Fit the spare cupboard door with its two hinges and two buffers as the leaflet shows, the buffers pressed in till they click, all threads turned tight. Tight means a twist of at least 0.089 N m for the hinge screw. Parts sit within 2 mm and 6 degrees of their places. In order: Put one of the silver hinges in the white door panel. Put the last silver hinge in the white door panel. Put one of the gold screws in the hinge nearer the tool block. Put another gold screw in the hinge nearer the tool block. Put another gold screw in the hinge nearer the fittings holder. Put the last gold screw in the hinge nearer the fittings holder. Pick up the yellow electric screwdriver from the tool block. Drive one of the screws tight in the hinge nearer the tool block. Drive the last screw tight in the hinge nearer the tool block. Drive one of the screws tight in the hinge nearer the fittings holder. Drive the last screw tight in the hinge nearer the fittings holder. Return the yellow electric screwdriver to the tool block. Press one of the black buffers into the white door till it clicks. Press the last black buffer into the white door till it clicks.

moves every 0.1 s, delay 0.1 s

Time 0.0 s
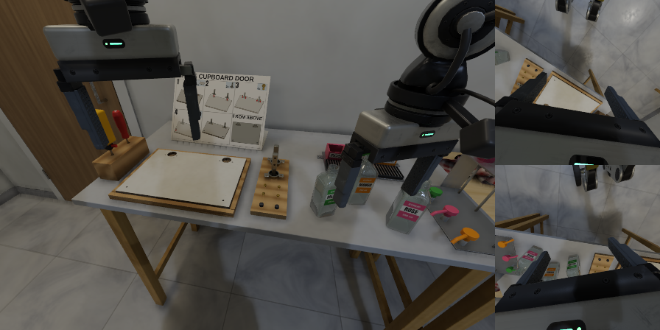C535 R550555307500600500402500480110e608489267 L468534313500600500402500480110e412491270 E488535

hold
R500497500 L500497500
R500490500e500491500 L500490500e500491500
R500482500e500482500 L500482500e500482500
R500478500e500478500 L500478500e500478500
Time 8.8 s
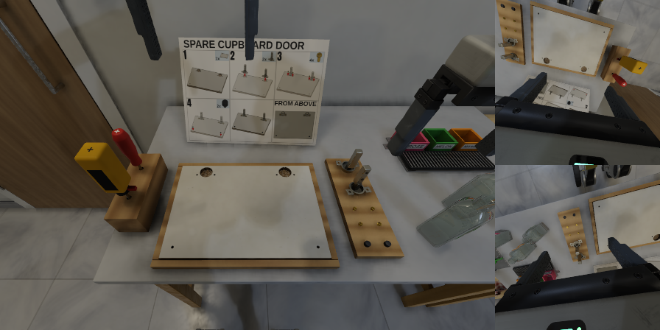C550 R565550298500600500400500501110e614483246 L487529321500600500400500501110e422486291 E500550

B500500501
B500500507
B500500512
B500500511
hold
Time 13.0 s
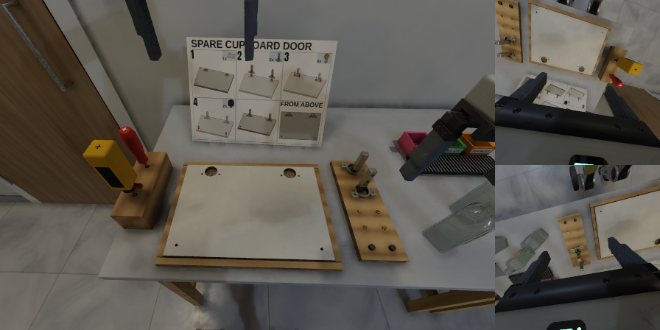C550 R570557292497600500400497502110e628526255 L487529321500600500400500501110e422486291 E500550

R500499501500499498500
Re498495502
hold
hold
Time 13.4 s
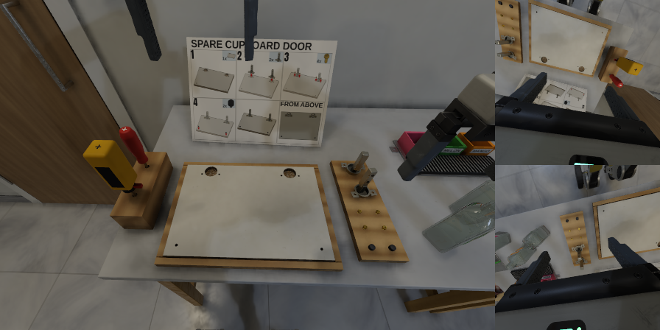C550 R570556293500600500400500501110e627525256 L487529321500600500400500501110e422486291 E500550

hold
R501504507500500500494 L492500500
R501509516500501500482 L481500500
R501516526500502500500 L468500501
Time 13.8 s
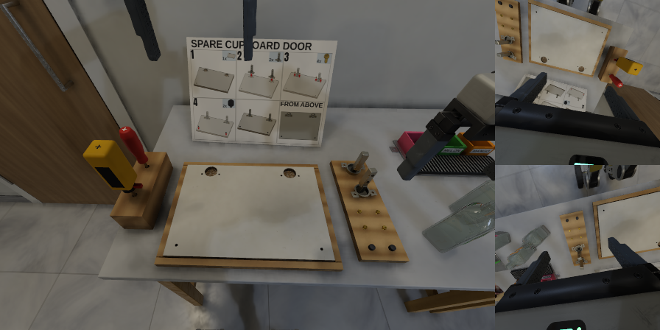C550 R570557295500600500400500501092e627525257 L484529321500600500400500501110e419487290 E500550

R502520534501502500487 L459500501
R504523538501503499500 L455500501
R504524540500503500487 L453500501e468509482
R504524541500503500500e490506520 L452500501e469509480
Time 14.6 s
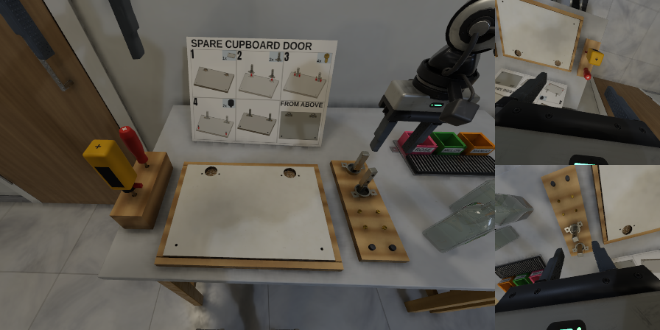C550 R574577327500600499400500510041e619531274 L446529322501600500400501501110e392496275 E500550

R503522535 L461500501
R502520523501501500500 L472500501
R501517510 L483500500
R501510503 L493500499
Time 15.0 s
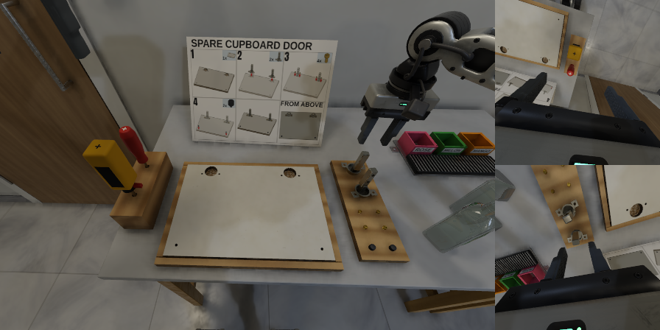C550 R575586339500600500401500512041e614535279 L431529322501600500400501501110e387500271 E500550

R500503501 L498500500
hold
hold
hold
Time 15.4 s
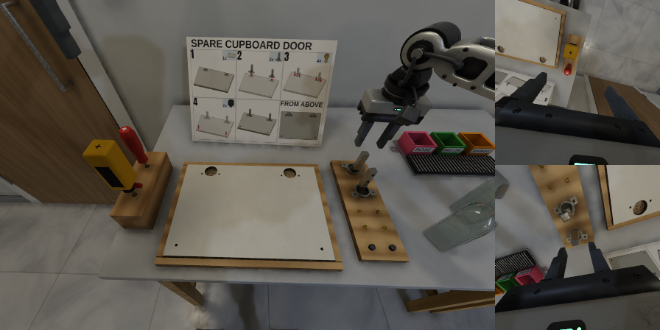C550 R575588340500600500401500512041e614535279 L430529322500600500400500501110e387500271 E500550

R502509499500501500500
R504519498499502499500
R504525498
R501526500
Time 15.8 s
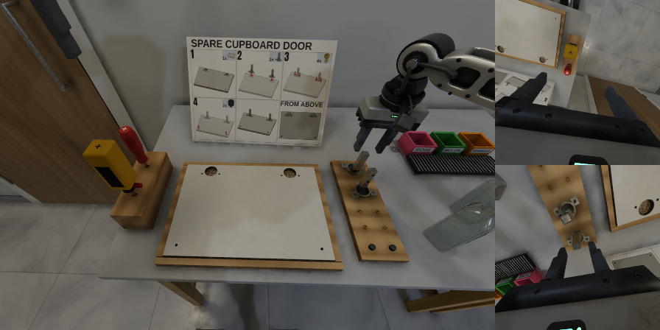C550 R576595339501600499401501514041e614537279 L430529322500600500400500501110e387500271 E500550

R500524500
R500519500
R500510500
hold
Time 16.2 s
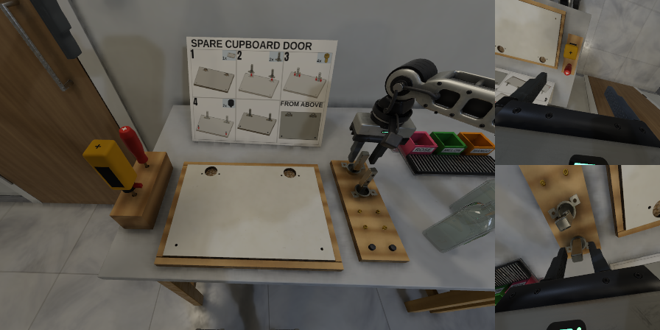C550 R576603339501600499401501514041e614540279 L430529322500600500400500501110e387500271 E500550

R500500500
R500500500
R500500500500500500460
hold
hold
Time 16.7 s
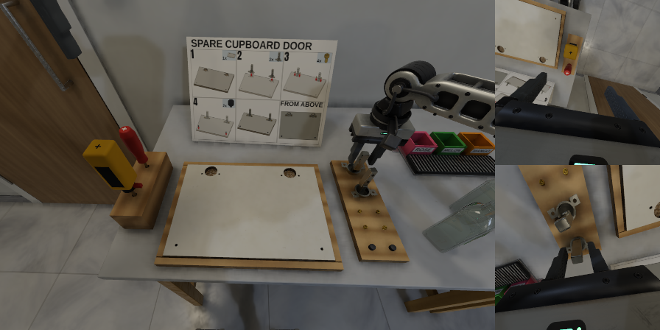C550 R576603339501600500401501514016e614540279 L430529322500600500400500501110e387500271 E500550

hold
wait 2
R500494500
R500487500
R500479500
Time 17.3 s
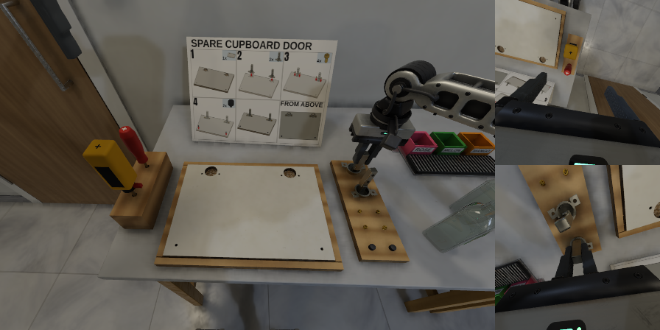C550 R576601339501600500401501514016e614539279 L430529322500600500400500501110e387500271 E500550

R498474500500502500500
R487475501500511500500
R474481501500522500500
R463490501500531500500
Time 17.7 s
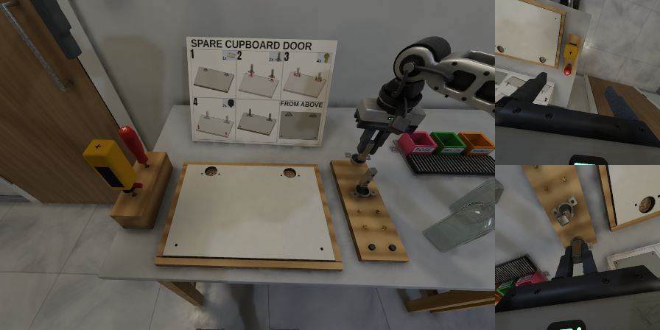C550 R572591340501600500403501525016e612537282 L430529322500600500400500501110e387500271 E500550

R457497501500537500500
R454500501500540500500e478500521
R453500501500541501500
R454499502500541501500
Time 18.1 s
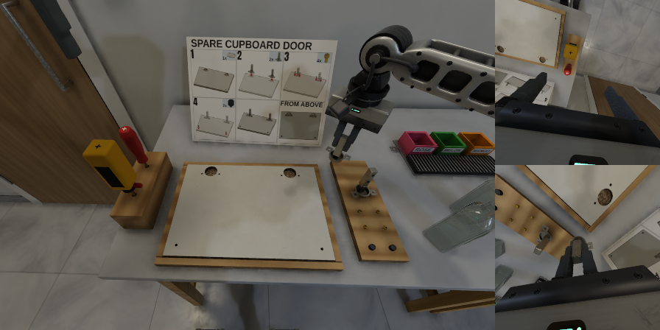C550 R553589340501600499431501573016e603537291 L430528322500600500400500501110e387500271 E500550

R454500501500540500500
R454500501500540500500
R454500501500541500500
R454500501500541500500
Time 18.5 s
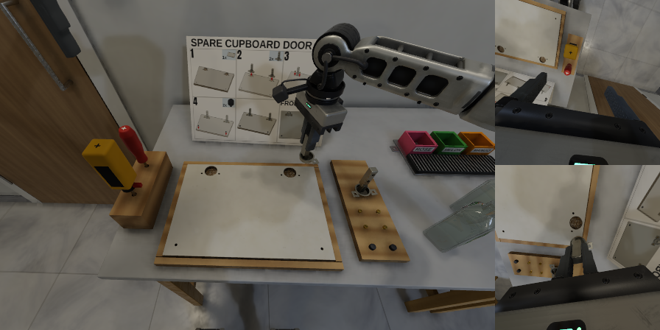C550 R533589341500600499485501599016e589538299 L430528322500600500400500501110e387500271 E500550

R454500501501540500500
R454500501501540500500
R454500501500541500500
R454499501500541500500
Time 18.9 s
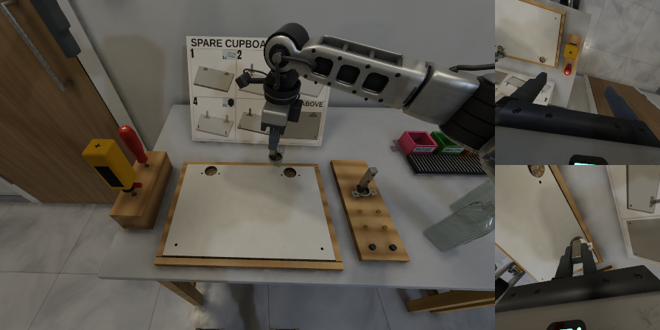C550 R513589342500600500544500590016e572539305 L430528322500600500400500501110e387500271 E500550

R454499502500540500500
R454499502501540500500
R454500501501540500500
R454500501500540500500
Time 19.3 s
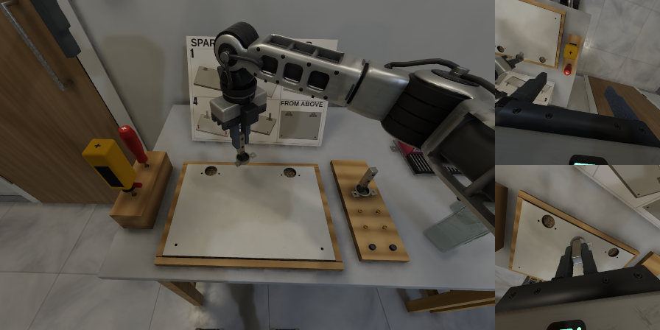C550 R492589342500600500588500548016e552539307 L430528322500600500400500501110e387500271 E500550

R457500501500538501500
R468505501501529500500
R481510501501518500500
R491510500
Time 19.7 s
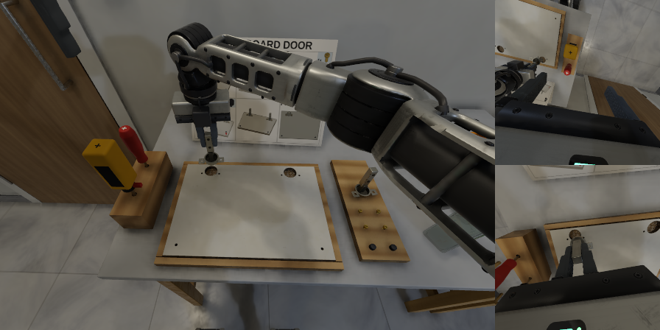C550 R476590343500600500600500501016e536539304 L430528322500600500400500501110e387500271 E500550

R498506500500502501500
hold
R500501500500500500500
R500500500
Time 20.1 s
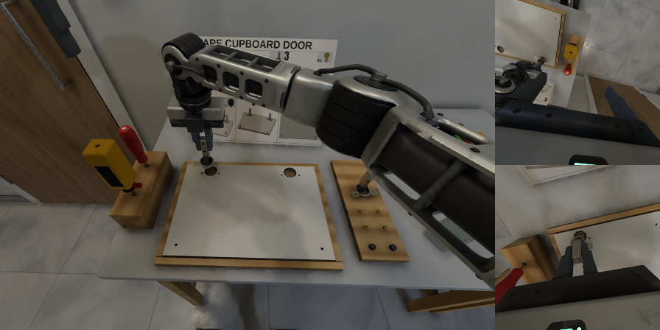C550 R475593343499600500600501497016e536540304 L430528322500600500400500501110e387500271 E500550

hold
hold
hold
hold
R503507501
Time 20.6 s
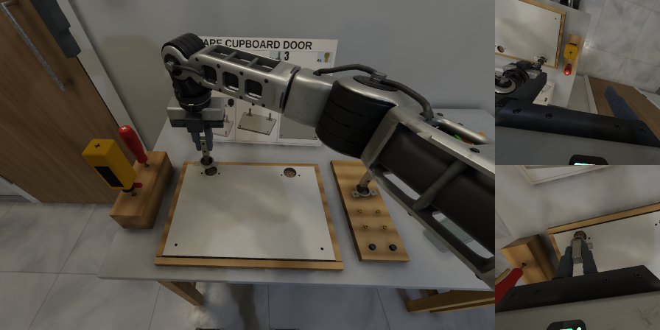C550 R475593343499600500600501497016e536540304 L430528322500600500400500501110e387500271 E500550

R505514501499500499500
R504516501
R501513500
R500510500
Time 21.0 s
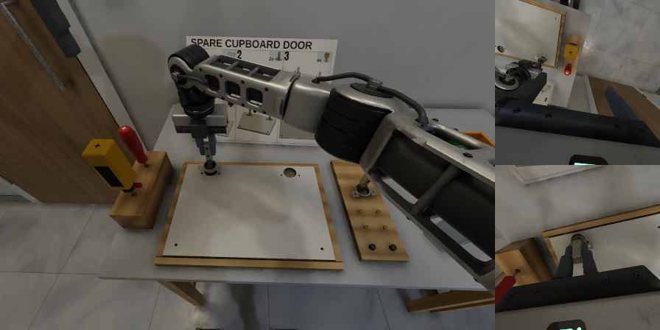C550 R477599343500600499600500497016e536542303 L430528322500600500400500501110e387500271 E500550

R500509500
R500508500
R500507500
R500505500
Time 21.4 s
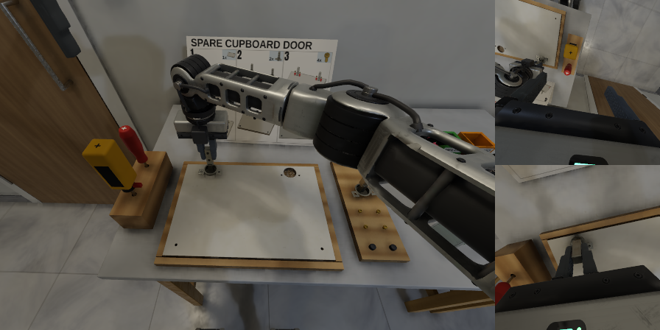C550 R476602343500600499600500497016e536544303 L430528322500600500400500501110e387500271 E500550

R500504500
hold
hold
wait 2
R500500500500500500518
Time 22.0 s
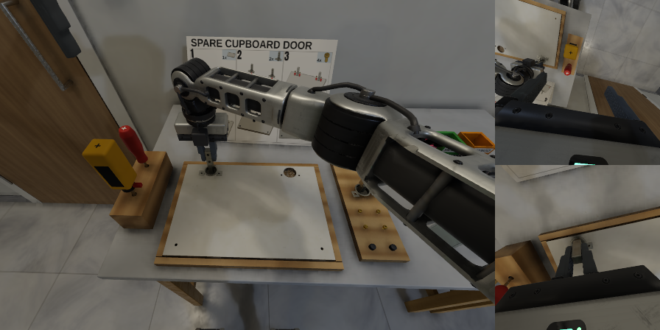C550 R476603343500600499600500497016e535544303 L430528322500600500400500501110e387500271 E500550

hold
hold
hold
R500498500
R500490500
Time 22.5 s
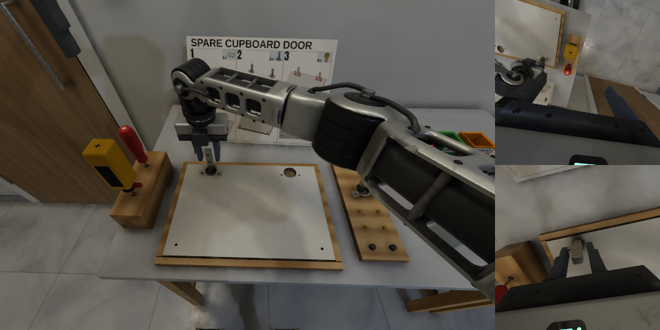C550 R476603343500600499600500497034e535544303 L430528322500600500400500501110e387500271 E500550

R500480500
R500472500
R504469499
R520474497500499500500
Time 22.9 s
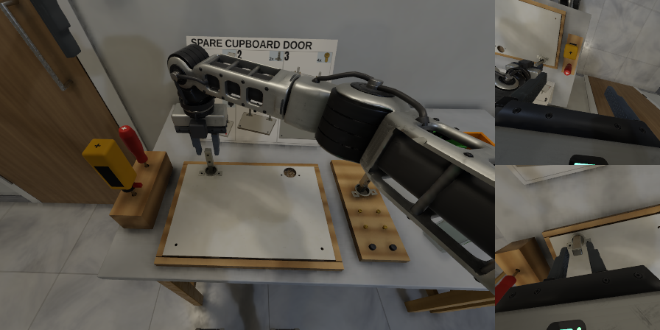C550 R476594343500600500600500497034e537539304 L430528322500600500400500501110e387500271 E500550

R537483495500498500500e543502508
R547492493
R550497492500498500500
R550498491
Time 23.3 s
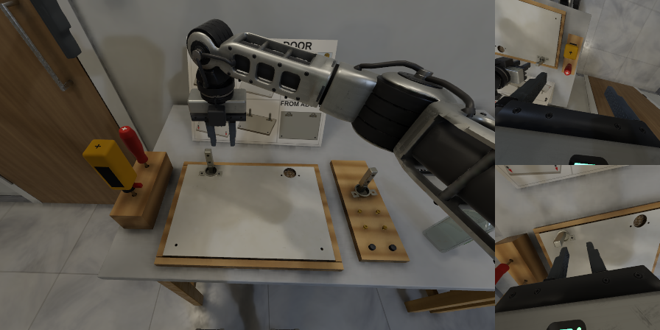C550 R493587341500600500600500499034e558541306 L430529322500600500400500501110e387500271 E500550

R549499491499498500503
R549499492499498500500
R550498492499498500500
R550498492500498499500
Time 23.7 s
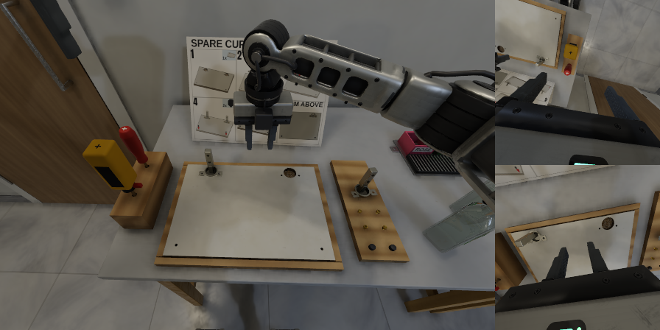C550 R514586337500600500600500503037e580542302 L430529322500600500400500501110e387500271 E500550

R549499492500497499500
R549499492
R549498492499498500500
R549498492499498500500
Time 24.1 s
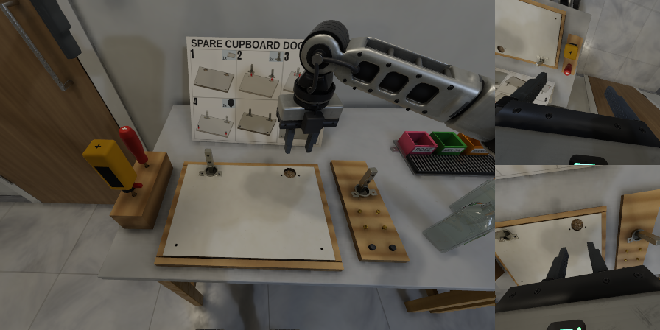C550 R536586333500600500600500506037e598542293 L430529322500600500400500501110e387500271 E500550

R549498492500498500503
R549498492500498500500
R549498493500498499500
R548498493500498499500
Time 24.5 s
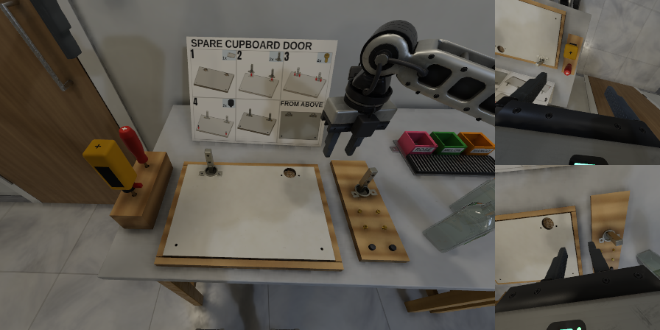C550 R558585329500600500600500509040e613540280 L430529322500600500400500501110e387500271 E500550

R544499493499498500500
R530505495
R515511498
R506509499
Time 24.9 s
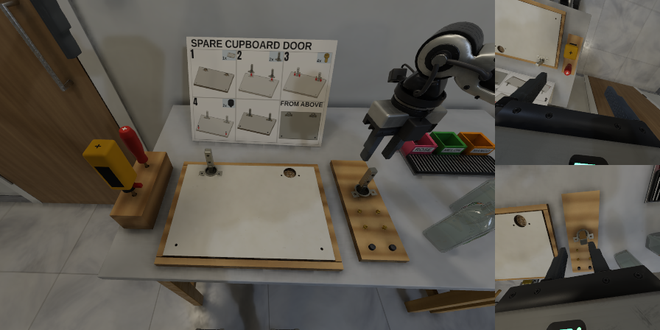C550 R573586327500600500599500512040e619539272 L430528322500600500400500501110e387500271 E500550

hold
R500501500
hold
hold
hold
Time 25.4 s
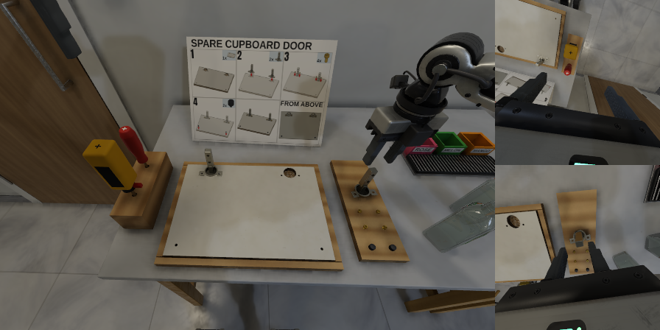C550 R574588327500600499599500511040e620539271 L430529322500600500400500501110e387500271 E500550

R501509499501500500500
R502519498
R503525498
R502526499
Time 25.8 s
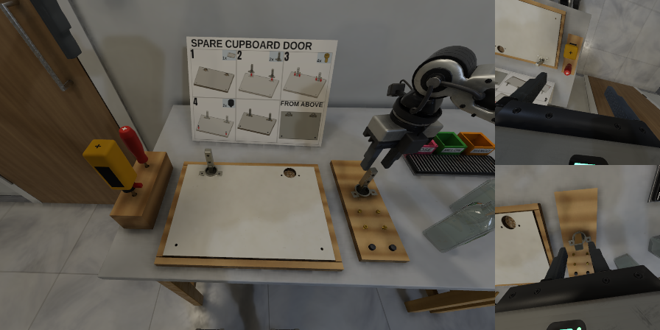C550 R575594326500600500599500511040e620541270 L430529322500600500400500501110e387500271 E500550

R500524500
R499519500
R500510500
hold
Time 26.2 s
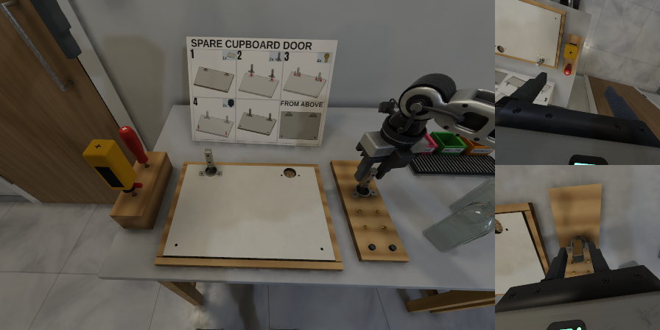C550 R575603326500600500599500511040e620544269 L430529322500600500400500501110e387500271 E500550

R500500500
hold
R500500500500500500460
hold
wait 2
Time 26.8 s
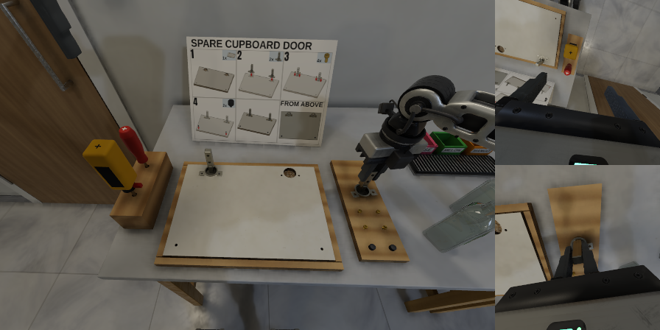C550 R575603326500600500599500511016e620544269 L430529322500600500400500501110e387500271 E500550

hold
hold
R500494500
R500487500
R500479500
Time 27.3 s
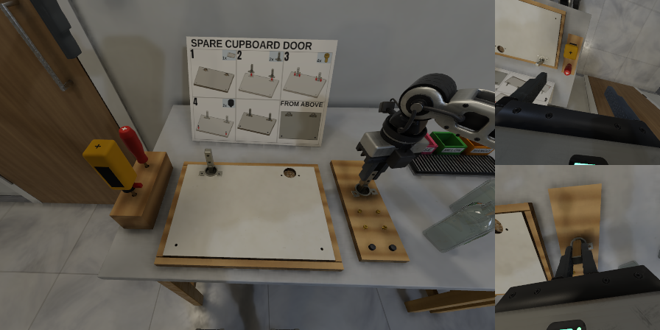C550 R575600326500600500599500511016e620543269 L430529322500600500400500501110e387500271 E500550

R497474502
R482475506500502500500
R465481512500503500500
R454490515500504500500e473502535
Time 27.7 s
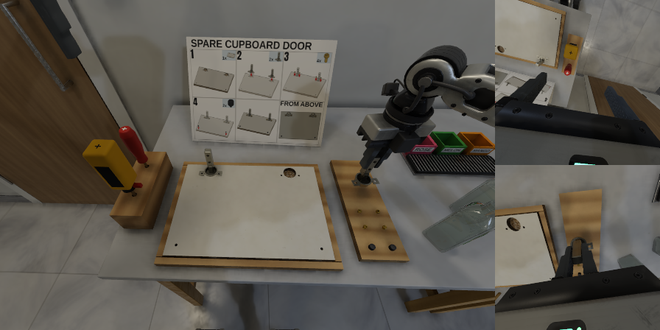C550 R567590329500600501600500509016e616541276 L430528322500600500400500501110e387500271 E500550

R450497516500504500500e468503536
R449499517500504500500e464504535
R449500517500504500500e461503533
R450500517500504500500
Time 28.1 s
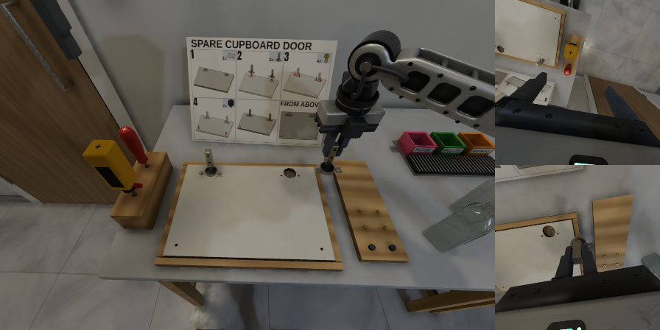C550 R545589336500600500600500503016e601543291 L430529322500600500400500501110e387500271 E500550

R453500515501504500500
R466505511501503500500
R481510506
R493510503500501501500
